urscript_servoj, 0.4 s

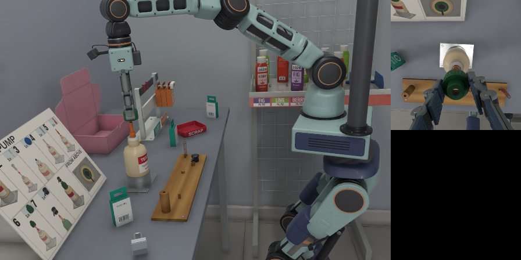R joints -22 51 45 47 -33 92 -160, 519 400 246, -1 0 -100, 55 -83 0, 40. Torso joints 348. Base. Camera -109 1242 574, 42 -83 -37, -90 -42 -7
servoj([-0.3799, 0.8959, 0.7906, 0.8202, -0.5821, 1.5998, -2.7987])
rq_move(182)
set_torso([0.348])
set_base([0.000, 0.000, 0.0000])

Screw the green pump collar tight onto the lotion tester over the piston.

servoj([-0.3830, 0.9033, 0.7892, 0.8111, -0.5919, 1.5982, -2.8273])
rq_move(192)
